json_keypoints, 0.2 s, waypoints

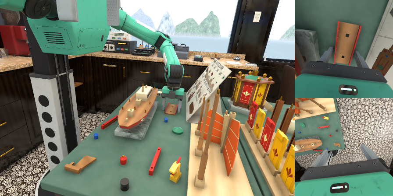R 443 -495 1220, 0 0 -100, 0 -100 0, 110. L 519 106 812, 0 0 -100, 100 -2 0, 73. Base. Camera 586 -742 1200, -22 91 -36, 97 25 4
{"right": {"points": [442.9, -495.5, 1339.5, 442.6, -430.4, 1219.6, 442.7, -560.4, 1219.4]}, "left": {"points": [518.8, 105.5, 932.1, 565.4, 104.5, 812.1, 472.6, 106.8, 812.0]}, "base": [0.0, 0.0, 0.000]}

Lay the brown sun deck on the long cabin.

{"right": {"points": [442.9, -495.7, 1339.4, 442.7, -430.5, 1219.5, 442.7, -560.5, 1219.3]}, "left": {"points": [518.2, 104.4, 931.3, 545.4, 104.8, 811.5, 492.6, 106.1, 811.2]}, "base": [0.0, -0.2, 0.000]}
